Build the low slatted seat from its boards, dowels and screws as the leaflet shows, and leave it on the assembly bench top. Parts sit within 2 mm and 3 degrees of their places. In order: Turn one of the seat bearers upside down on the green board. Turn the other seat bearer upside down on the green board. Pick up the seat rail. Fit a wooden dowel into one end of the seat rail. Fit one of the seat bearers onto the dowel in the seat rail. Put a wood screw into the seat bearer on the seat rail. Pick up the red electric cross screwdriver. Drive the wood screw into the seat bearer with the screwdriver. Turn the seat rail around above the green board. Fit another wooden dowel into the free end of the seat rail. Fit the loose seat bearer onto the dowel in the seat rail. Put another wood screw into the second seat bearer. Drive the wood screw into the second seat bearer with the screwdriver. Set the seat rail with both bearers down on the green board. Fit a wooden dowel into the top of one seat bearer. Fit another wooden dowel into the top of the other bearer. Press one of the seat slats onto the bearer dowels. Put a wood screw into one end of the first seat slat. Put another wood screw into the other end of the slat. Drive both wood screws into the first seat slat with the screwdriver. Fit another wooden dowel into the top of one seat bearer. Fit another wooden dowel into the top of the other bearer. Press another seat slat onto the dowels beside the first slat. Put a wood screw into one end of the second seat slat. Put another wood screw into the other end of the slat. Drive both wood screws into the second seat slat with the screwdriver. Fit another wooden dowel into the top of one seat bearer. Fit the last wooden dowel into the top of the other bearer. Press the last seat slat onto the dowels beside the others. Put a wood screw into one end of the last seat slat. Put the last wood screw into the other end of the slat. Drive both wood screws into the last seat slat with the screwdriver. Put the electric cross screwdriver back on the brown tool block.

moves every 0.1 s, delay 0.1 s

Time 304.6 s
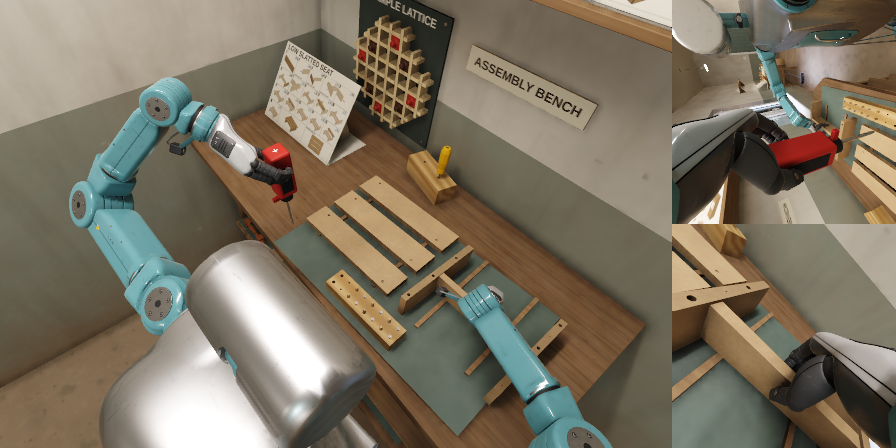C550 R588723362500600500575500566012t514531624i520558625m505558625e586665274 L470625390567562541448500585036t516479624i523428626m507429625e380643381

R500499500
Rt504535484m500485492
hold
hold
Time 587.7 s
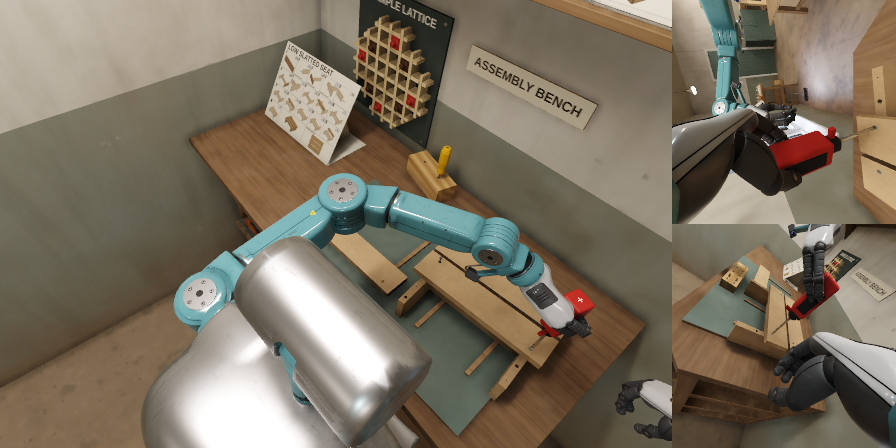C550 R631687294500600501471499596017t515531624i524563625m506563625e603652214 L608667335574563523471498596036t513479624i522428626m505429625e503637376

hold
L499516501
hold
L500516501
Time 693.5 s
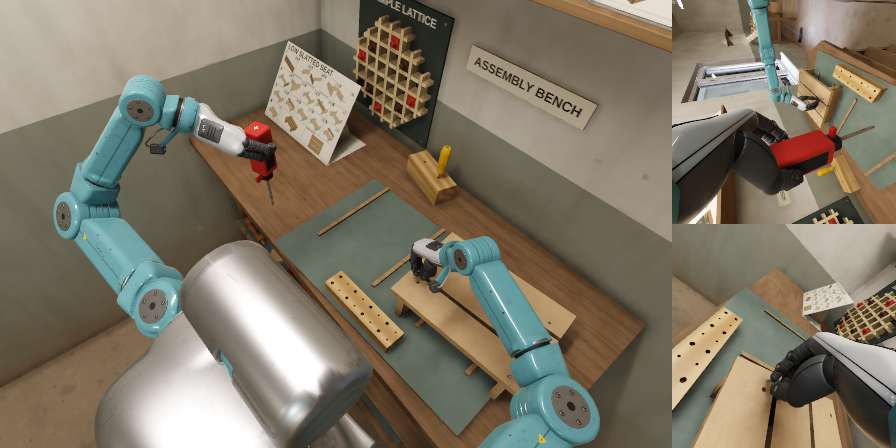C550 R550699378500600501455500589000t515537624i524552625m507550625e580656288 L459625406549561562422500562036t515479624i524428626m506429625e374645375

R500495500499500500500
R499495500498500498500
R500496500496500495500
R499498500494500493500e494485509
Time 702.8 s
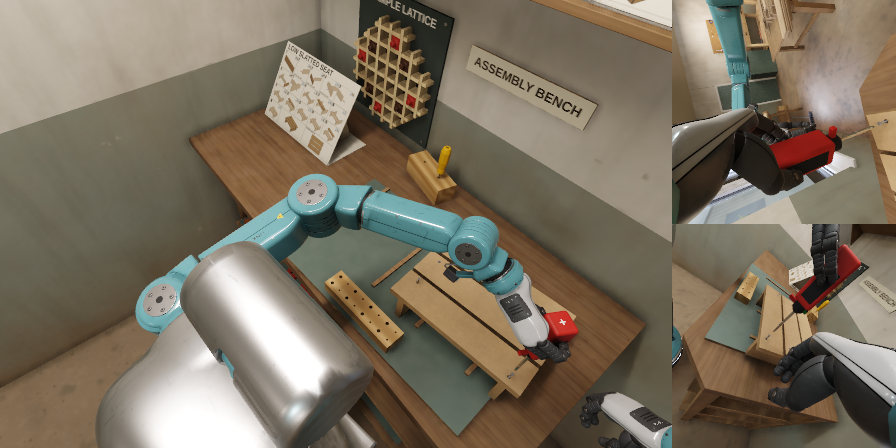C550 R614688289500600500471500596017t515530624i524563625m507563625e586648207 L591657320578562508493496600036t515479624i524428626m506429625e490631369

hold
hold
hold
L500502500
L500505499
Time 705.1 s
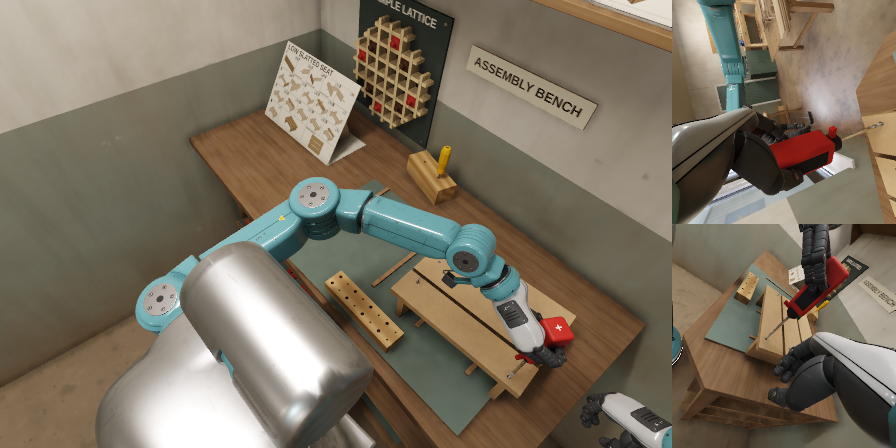C550 R614687288500600500471500596017t515530624i524563625m507563625e586648207 L591661319578562508493496600036t515479624i524428626m506429625e490634370

L500504500
L500506500
L500507501
L500509501
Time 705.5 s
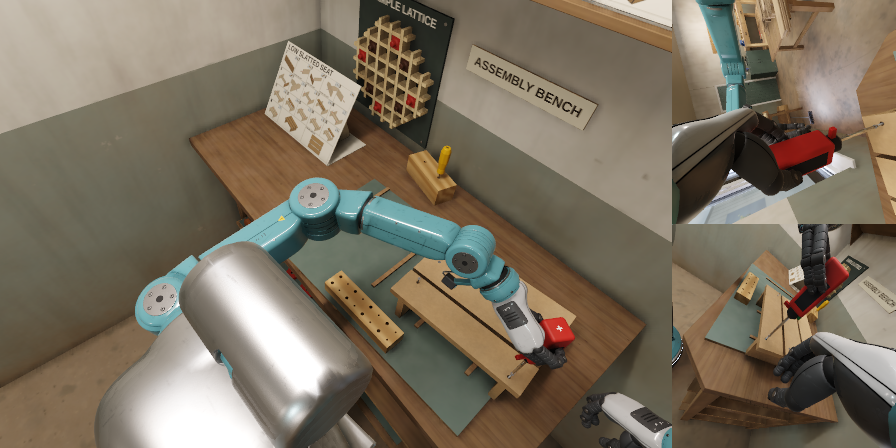C550 R613687288500600500471500596017t515530624i524563625m507563625e586648207 L591661319578562508493496600036t514479624i523428626m506429625e490634370

L501510501
hold
hold
L500508500
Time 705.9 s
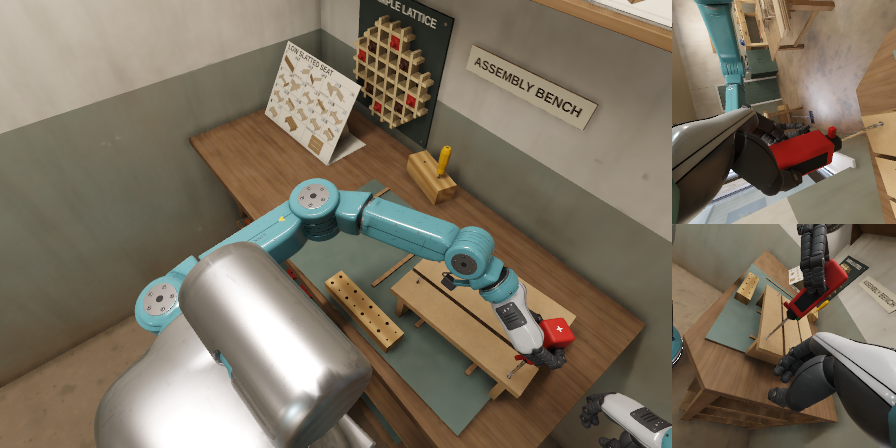C550 R613687288500600500471500596017t515530624i524563625m507563625e586648207 L591662319579561508493496600036t514479624i523428626m506429625e490635370

hold
L500508501
hold
L500508501
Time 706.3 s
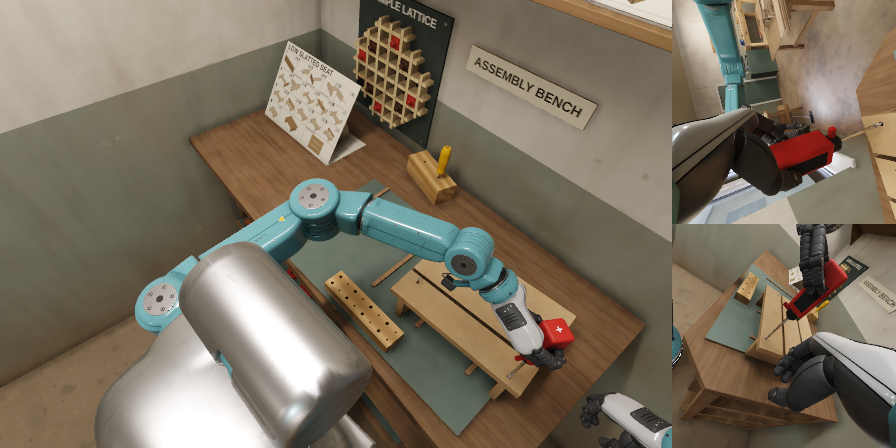C550 R613687288500600500471500596017t515530624i524563625m507563625e586648207 L591662319579561508493497600036t514479624i523428626m506429625e490635370

hold
hold
hold
hold
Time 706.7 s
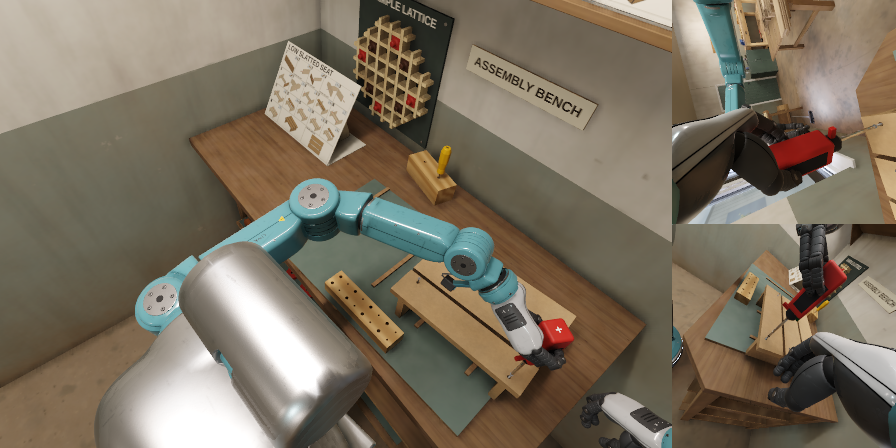C550 R613687288500600500471500596017t515530624i524563625m507563625e586648207 L591662319579561508493497600036t514479624i523428626m506429625e490635370

hold
hold
hold
hold
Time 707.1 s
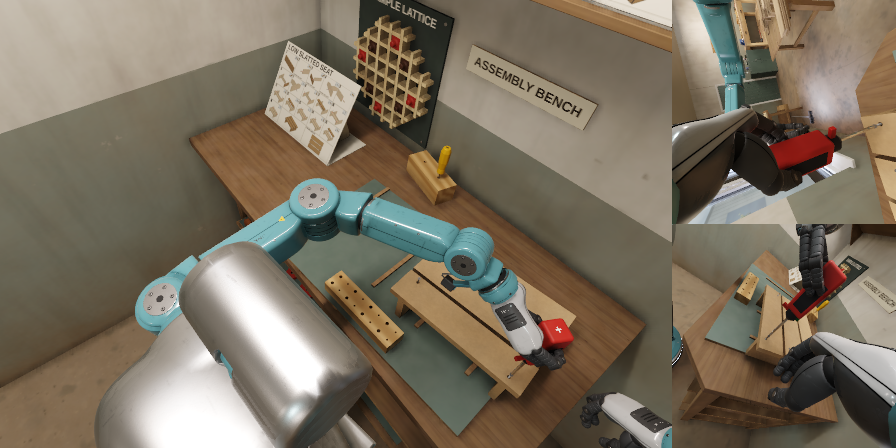C550 R613687288500600500471500596017t515530624i524563625m507563625e586648207 L591663319579561508493497600036t514479624i523428626m506429625e490635370

L500508501
L500509501
L500510501
hold
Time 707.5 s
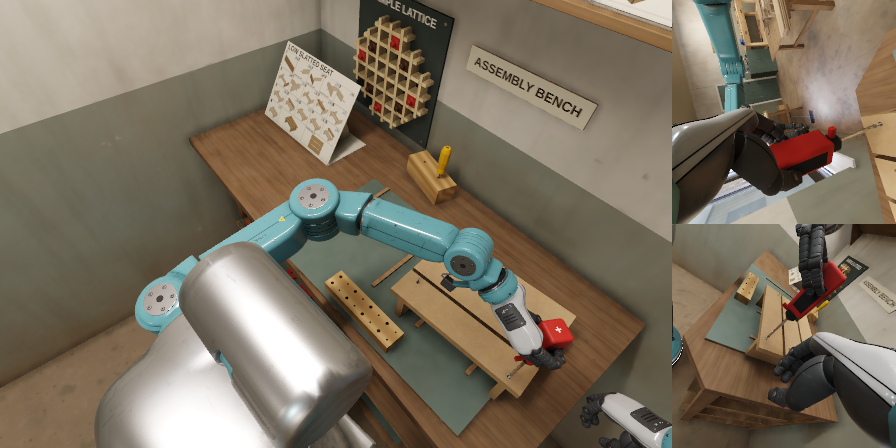C550 R613687288500600500471500596017t515530624i524563625m507563625e586648207 L591663319579561508493497600036t514479624i523428626m506429625e490635370

hold
L501510501
hold
hold
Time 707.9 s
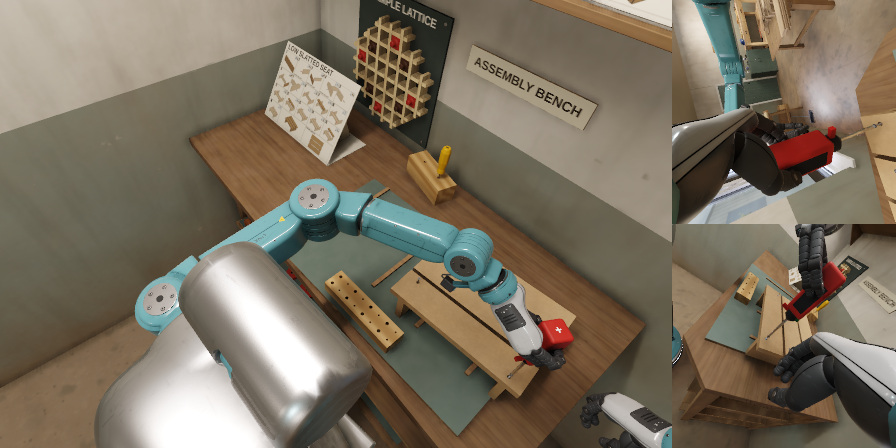C550 R613687288500600500471500596017t515530624i524563625m507563625e586648207 L591663319579561508492497600036t514479624i523428626m506429625e490635370

L500510501
hold
hold
L500510501
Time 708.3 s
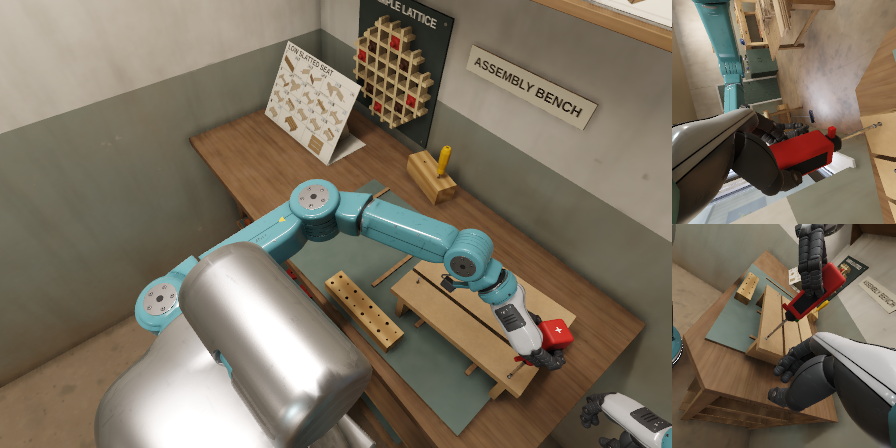C550 R613687288500600500471500596017t515530624i524563625m507563625e586648207 L591663319579561508492497600036t514479624i523428626m506429625e490635370

hold
L500510501
hold
L500510501
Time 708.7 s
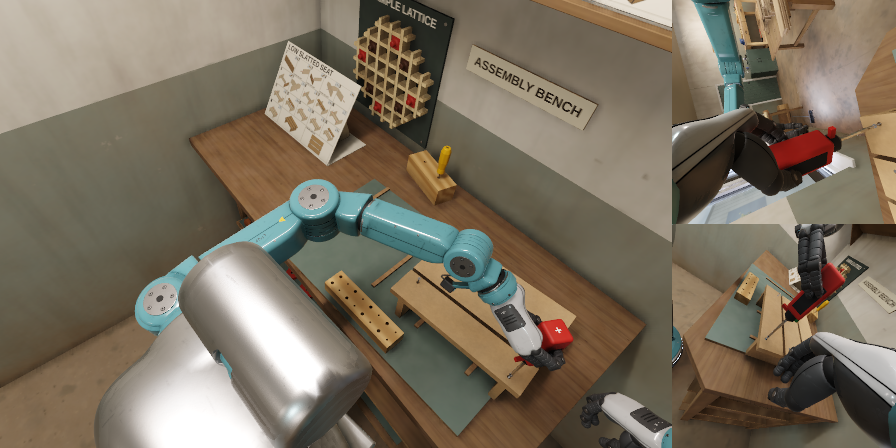C550 R613687288500600500471500596017t515530624i524563625m507563625e586648207 L591664319579561508492497600036t514479624i523428626m506429625e490635370

hold
L500510501
hold
hold
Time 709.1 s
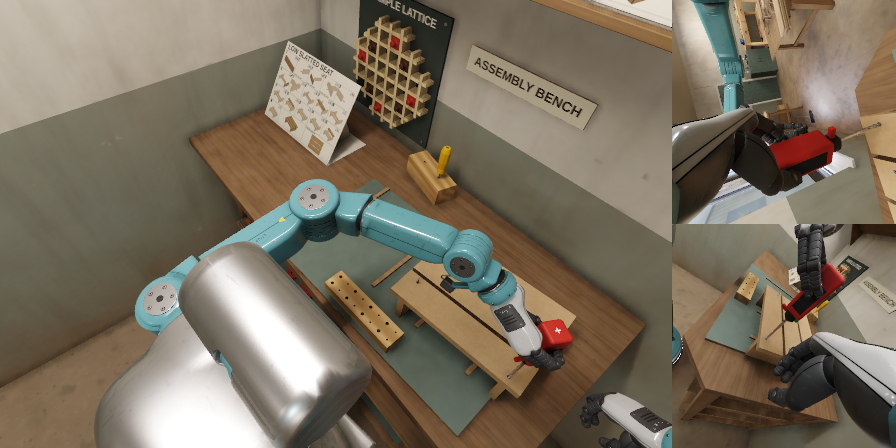C550 R613687288500600500471500596017t515530624i524563625m507563625e586648207 L591664319579561508492497600036t514479624i523428626m506429625e490635370

L500510501
hold
L501511501
hold
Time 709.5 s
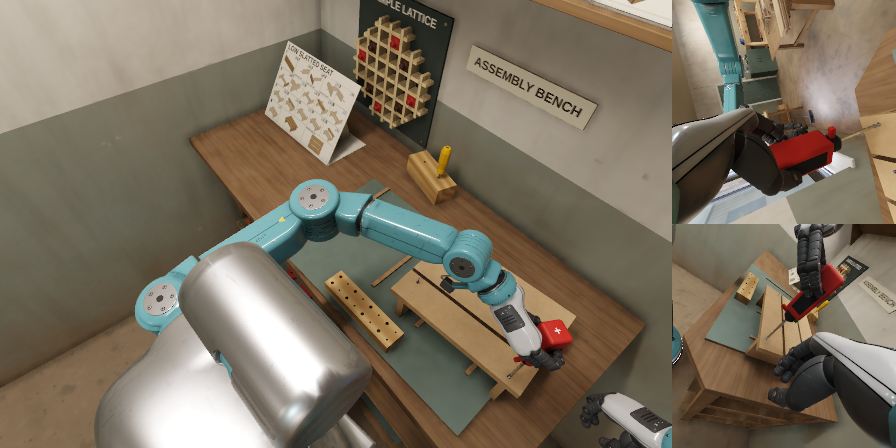C550 R613687288500600500471500596017t515530624i524563625m507563625e586648207 L591664319579561508492497600036t514479624i523428626m506429625e490635370

hold
L500511501
hold
hold
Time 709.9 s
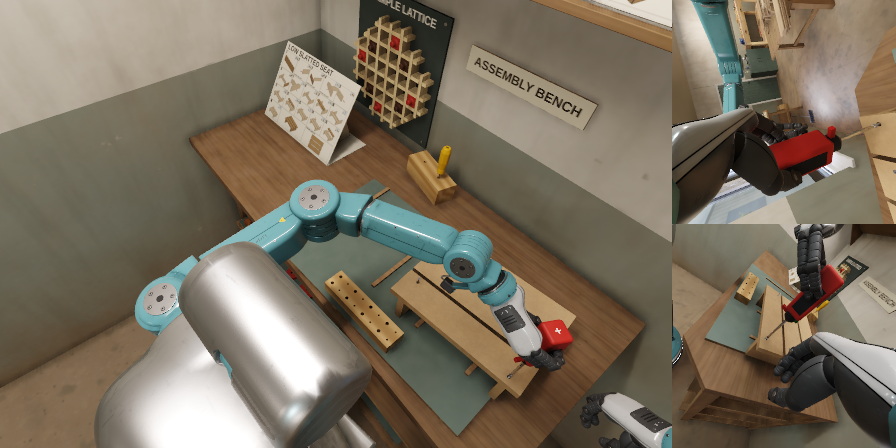C550 R613687288500600500471500596017t515530624i524563625m507563625e586648207 L591664319579561508492497600036t513479624i523428626m506429625e490636370

L500511501
hold
L500511501
hold
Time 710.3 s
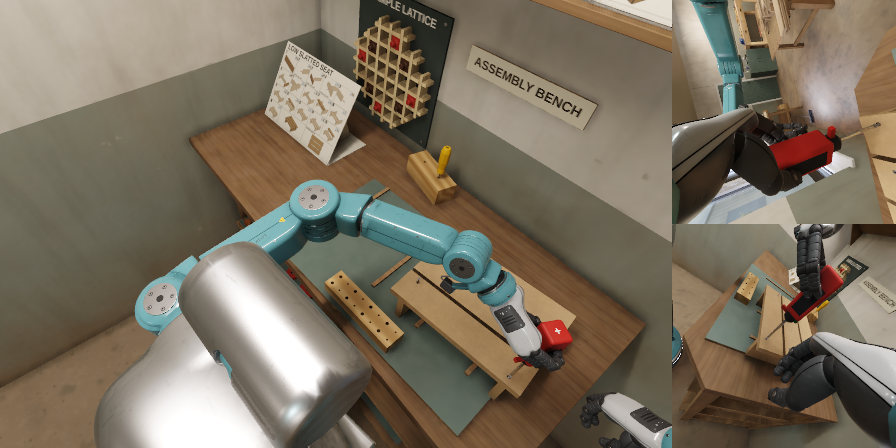C550 R613687288500600500471500596017t515530624i524563625m507563625e586648207 L591664319579561508492497600036t513479624i523428626m506429625e490636370

L500511501
hold
L500511501
hold
